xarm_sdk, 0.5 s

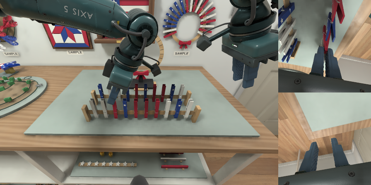R 387 -280 1030, 1 -40 -91, 100 -1 1, 28. L 386 84 962, 1 41 -91, -100 1 0, 6. Base. Camera 116 0 1186, 80 0 -60, 0 -100 0
right.set_servo_cartesian([387.0, -280.3, 1030.0, 179.4, 23.8, 89.4])
right.set_gripper_position(214)
left.set_servo_cartesian([386.0, 83.5, 961.6, -179.8, 23.9, -90.3])
left.set_gripper_position(44)
base.move(0.0, 0.0, 0.0)

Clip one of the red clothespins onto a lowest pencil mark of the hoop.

right.set_servo_cartesian([387.0, -262.9, 1030.9, 179.4, 23.8, 89.4])
left.set_servo_cartesian([394.5, 88.8, 1021.1, -179.7, 14.8, -90.4])
left.set_gripper_position(0)
base.move(-0.1, 0.1, 0.0)
